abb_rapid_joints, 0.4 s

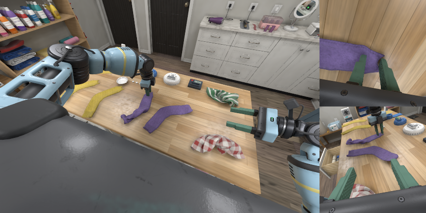R joints 37 28 -7 110 -88 79 -48, 464 -143 1017, 17 92 -34, 98 -18 -2, 68. L joints 105 33 -112 64 99 -67 -52, 597 290 865, 0 0 -100, 99 14 0, 26. Torso joints 471. Base. Head 22 52. Camera 140 28 1384, 57 23 -79, 37 -93 0
T_ROB_R: MoveAbsJ [37.5,27.6,-7.1,109.9,-88.2,79.4,-47.6], vmax, fine, tool0;
T_ROB_R: g_MoveTo 68.3;
T_ROB_L: MoveAbsJ [105.1,32.6,-112.2,63.8,98.8,-67.4,-52.3], vmax, fine, tool0;
T_ROB_L: g_MoveTo 25.8;
Set_torso [471.1];
Set_base [0.0,0.0,0.0];
Set_head [22.0,52.0];

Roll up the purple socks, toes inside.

T_ROB_L: MoveAbsJ [105.0,32.7,-112.2,63.8,98.8,-67.3,-52.4], vmax, fine, tool0;
T_ROB_L: g_MoveTo 11.8;
Set_base [0.0,-0.1,0.0];
